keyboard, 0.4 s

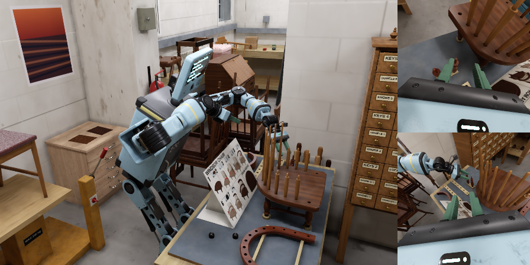R 163 538 1412, 74 53 41, 48 0 -88, 26. L 459 792 1556, 30 64 -71, -92 -1 -40, 44. Base. Camera 1755, -1 39 92, 100 2 0

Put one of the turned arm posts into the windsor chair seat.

L> d17 f57 w51 q13
